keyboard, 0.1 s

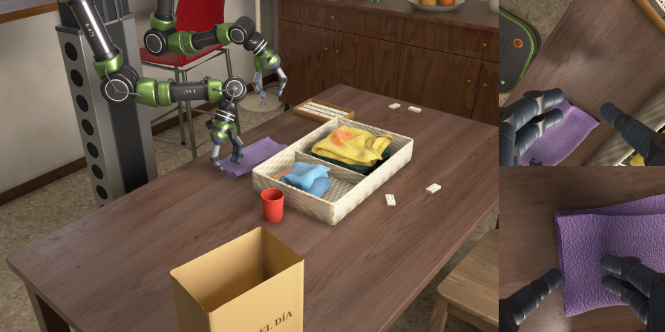R -99 834 1434, 8 100 3, 71 -8 70, 38, tips 0 -28 145, 12 27 146, -12 27 146. L 47 712 1700, 10 99 -10, 98 -12 -16, 36, tips 0 27 145, 12 -26 146, -12 -26 147. Base. Camera 864, -2 51 86, 100 4 0

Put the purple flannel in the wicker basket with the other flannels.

-
